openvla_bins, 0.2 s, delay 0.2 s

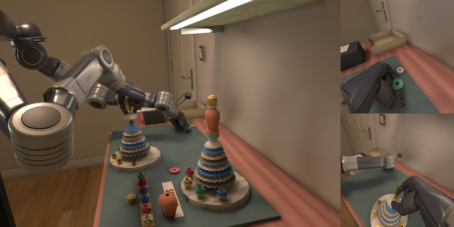R -139 -10 827, -15 78 60, 85 -20 48, 7, tips 16 32 124, 15 63 125, 6 45 62, -10 43 56, -22 42 51. L 90 82 1160, 52 82 24, 2 27 -96, 17, tips 17 -23 106, 18 -67 108, 6 -43 74, -10 -40 67, -22 -39 60. Base. Camera 1245, -7 -96 -27

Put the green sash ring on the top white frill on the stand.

128 134 130 128 128 128 0 128 128 128 128 128 128 128 128 128 128 128 128 128 128 128 128 128 128 128 128 128 31 128 127 127 128 129 127 128 128 126 128 128 126 128 128 126 128 128 128
